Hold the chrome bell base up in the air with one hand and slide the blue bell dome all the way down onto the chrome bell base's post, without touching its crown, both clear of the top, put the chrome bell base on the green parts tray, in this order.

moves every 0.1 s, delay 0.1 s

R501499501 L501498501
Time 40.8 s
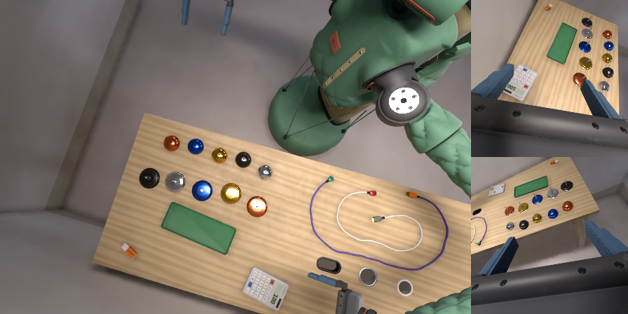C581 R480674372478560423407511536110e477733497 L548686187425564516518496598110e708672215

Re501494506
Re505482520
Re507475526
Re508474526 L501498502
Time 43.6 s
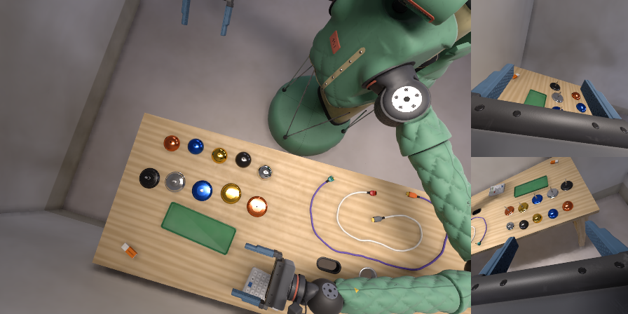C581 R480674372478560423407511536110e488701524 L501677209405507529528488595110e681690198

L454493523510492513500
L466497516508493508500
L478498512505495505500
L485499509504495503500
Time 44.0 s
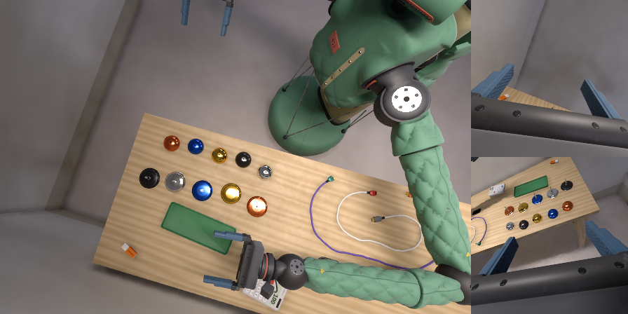C581 R480674372478560423407511536110e488701524 L483676216403489520522479595110e663697193

L486500509504496502500
L485500509503496502500
L481504510504495502500
Re498502498 L471508516506492501500e461499495
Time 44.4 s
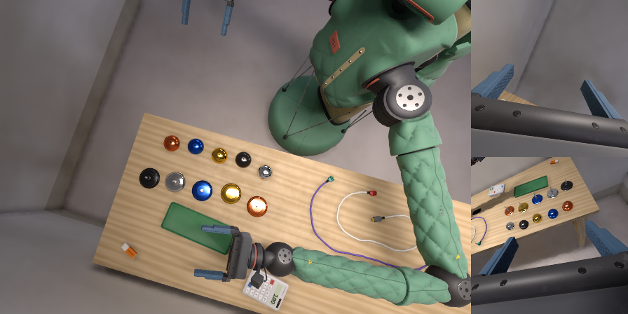C581 R480674372477560423407511536110e488701524 L476676220402484513517475595110e655697191

L463516523508488499500
L462521528507486496500
R501499503 L466528528505487492500
L470531531504488489500
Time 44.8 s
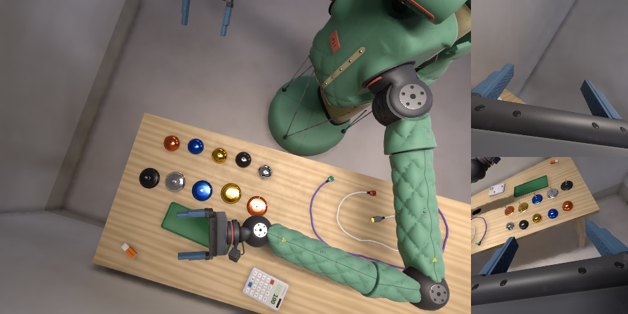C581 R480674372478560423407511536110e488701524 L459686231401489492497464593110e631697189

R502498501 L476534532502488487500
Re498502498 L483535534500490485500e450491505
L490534533498492484482e457489506
L497533533496494483500e461489507
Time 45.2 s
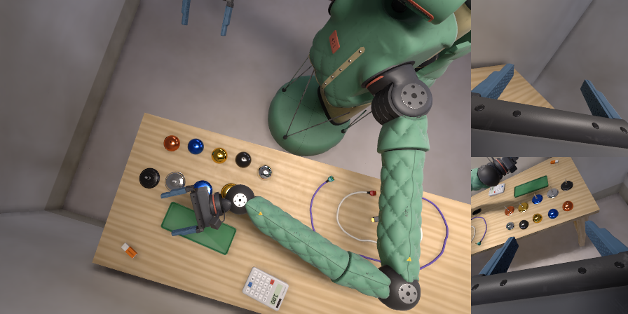C581 R480674372478560423407511536110e488701524 L451700242403507479478465591110e616695190

L501533533495496482500
L502532533495496482500
L502531532495496482500
R501499501 L503534533495496481500
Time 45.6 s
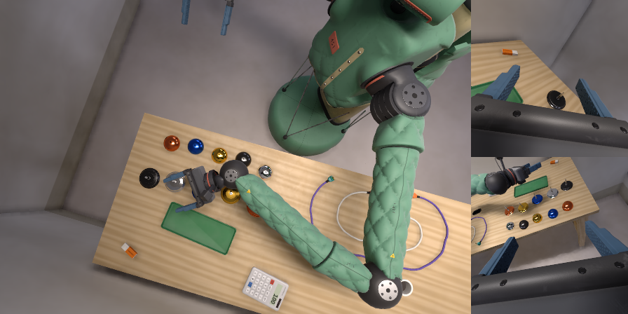C581 R480674372478560423407511536110e488701524 L451715256409530471464479591092e601691193

L501535530495496482500
L496537525495496484500
L491540518496497487500e459502516
L487539507498498492500
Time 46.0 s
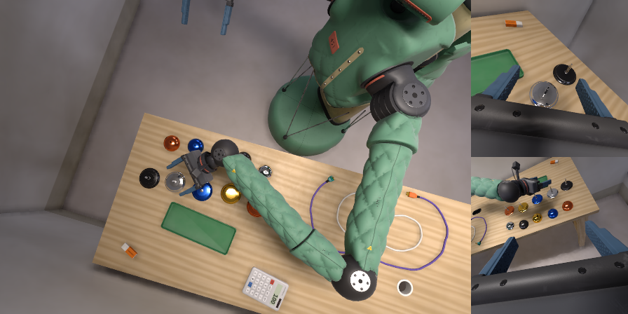C581 R480674372478560423407511536110e488701524 L450732268421549463456496590092e584689199

L485534497499499496500
L487524494
R502498499 L492512496
L498504498
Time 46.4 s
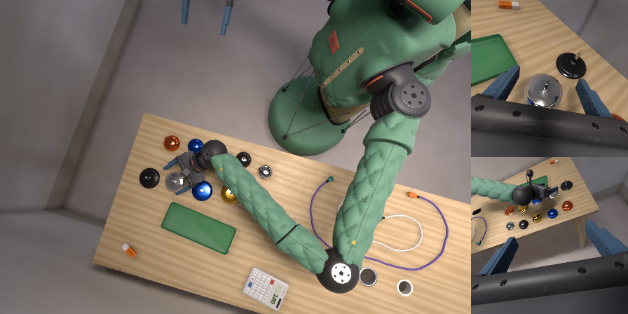C581 R480674372478560423407511536110e488701524 L443745268424553461455500589092e574693203

hold
hold
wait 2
L501498499
L502497499
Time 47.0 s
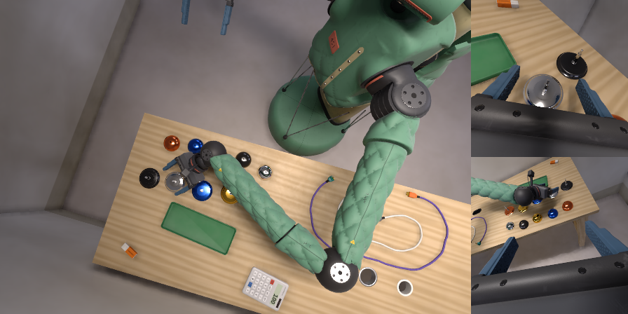C581 R480674372478560423407511536110e488701524 L443746267424553461455500589092e574693203

hold
hold
hold
L501504500
L501511500
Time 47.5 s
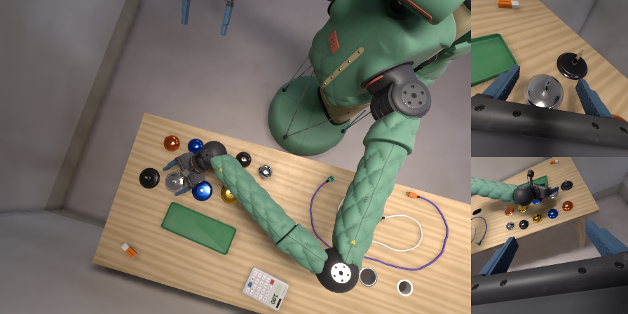C581 R480674372478560423407511536110e488701524 L443745267424553461455500589092e575693203

L501518500
L501521500
L502519500
R501499499 L501511500
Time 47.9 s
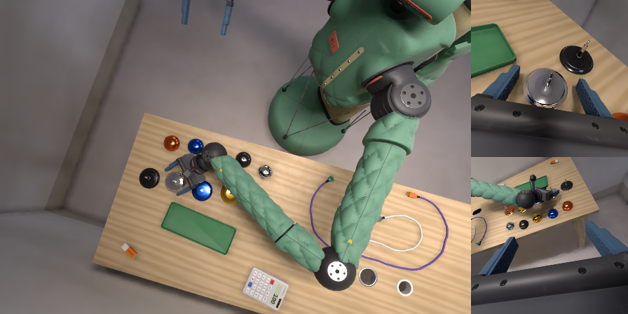C581 R480674372478560423407511536110e488701524 L443754267424553461455500589092e574698203

R501502496501501500500 L501505500
R499508490502502499500 L501501500500500500460
R497517480504503499500 L501500500500500500460e495497502
R496524471506504498500e476503466 L501500500500500500460e497498503
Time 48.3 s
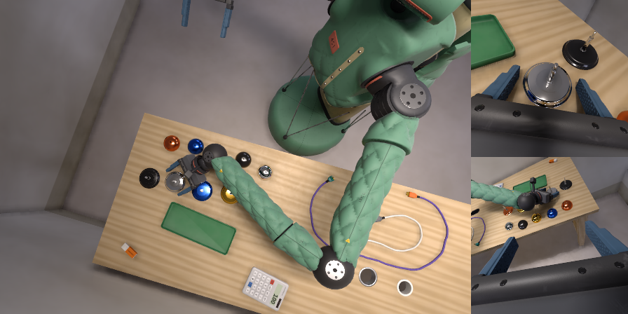C581 R479677369477562425408512538110e484702519 L443756267424553461455500589080e573698203

R495530464508505497500 L501500499500500500490
R494533460508506497500 L501500499500500499490
R494536460508506497500 L501500499500500499490
R494535461509507497500 L501499500
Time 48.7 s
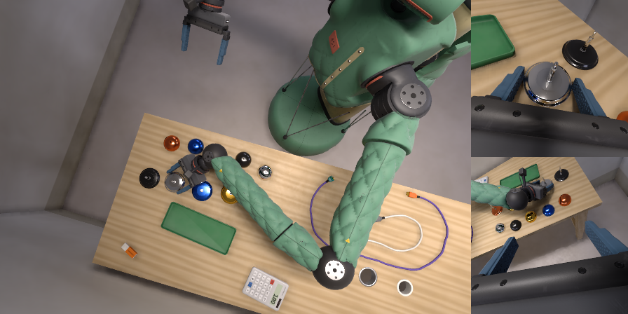C581 R476689356474570433411511545110e476702505 L443756267424553461455500589078e573697203

R494535461509507497500 L501495500
R495535460509506497470 L501488500500500500500
R494535461509506497500e483505448 L501475501
R494534462508507498500 L502464501
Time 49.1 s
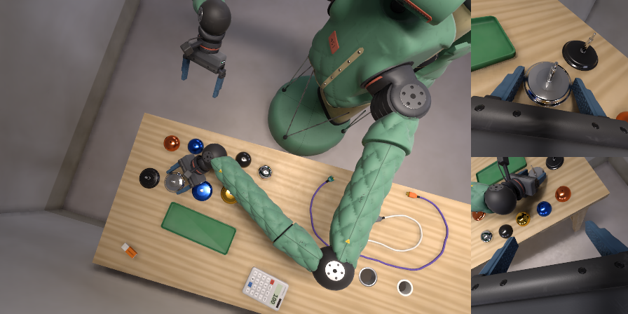C581 R473705338473579446416508554104e466705483 L443754267425553461455500589078e574697203

R495533462508507498500 L504455501500501500500
R495534462509506497500 L508453501500502500500
R494535462509506497500 L521460499500506500500
R493536464508506496500 L535471498500510500500e540489484
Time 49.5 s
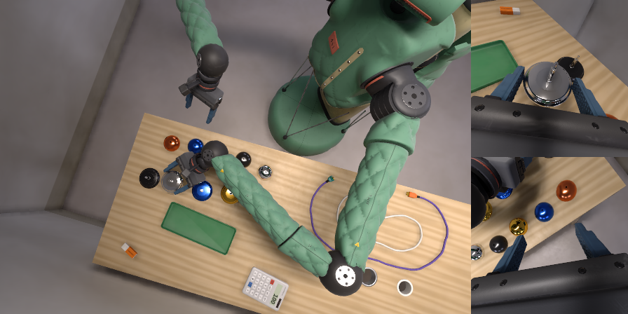C581 R471720321472587459422504563080e460707461 L445738267424553463456500590078e577689202

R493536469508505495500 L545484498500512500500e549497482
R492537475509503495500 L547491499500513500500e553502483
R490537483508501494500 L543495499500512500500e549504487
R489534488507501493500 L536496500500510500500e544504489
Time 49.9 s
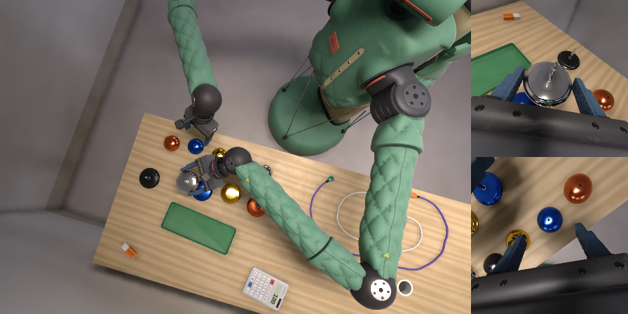C581 R467737307476593474427500568080e459711443 L462729266419553476472500596078e599687194

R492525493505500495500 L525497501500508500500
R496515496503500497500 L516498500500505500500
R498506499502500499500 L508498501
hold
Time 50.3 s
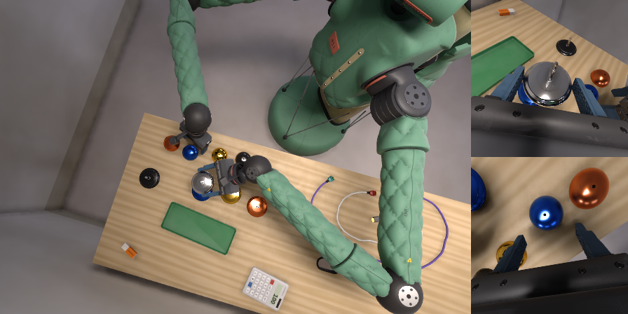C581 R463750302483597482428500569080e460716436 L474729265416553486483500599078e615688191

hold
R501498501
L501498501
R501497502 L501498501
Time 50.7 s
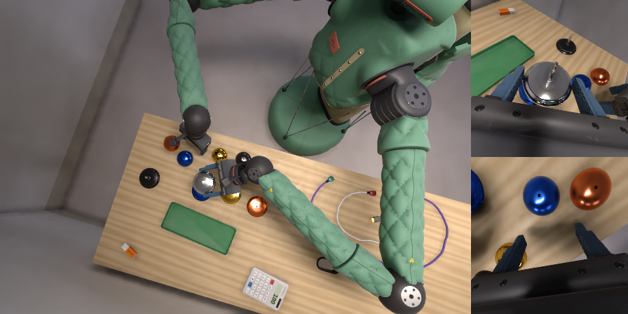C581 R464750302483597483427500569080e460716436 L474729265416553486483500599078e615688191

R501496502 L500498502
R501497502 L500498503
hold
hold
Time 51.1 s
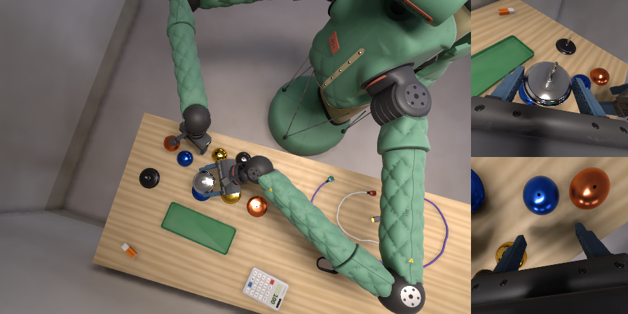C581 R464749303483597483428500569080e460715436 L474729266416553486483500599078e615688191

hold
R500498500500498500500
R499498498500496500500
R496499496499493500500
R494499494499490500500
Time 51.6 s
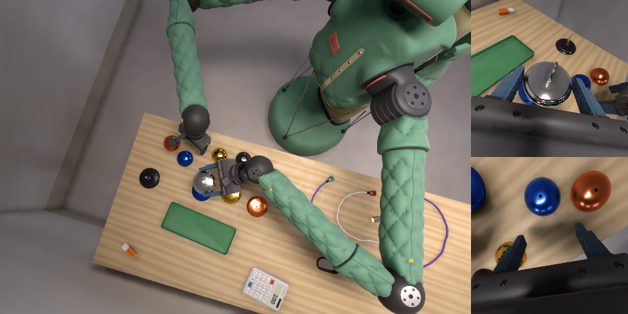C581 R463749302484597482425500566080e460715436 L474729266416553486483500599078e615688191

R493499492500487500500
R492498490500484500500
R491498489500483500500
R491498490500484500500
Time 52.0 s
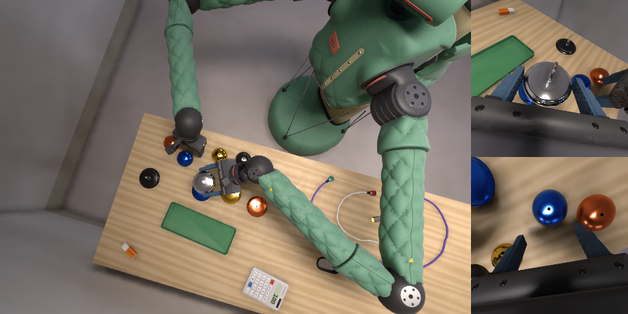C581 R459749297489597479411500546080e460715433 L474729266416553486483500599078e615688191

R491499490500484500500
R492499490499483500500
R493499491499485500500
R494499493500488500500
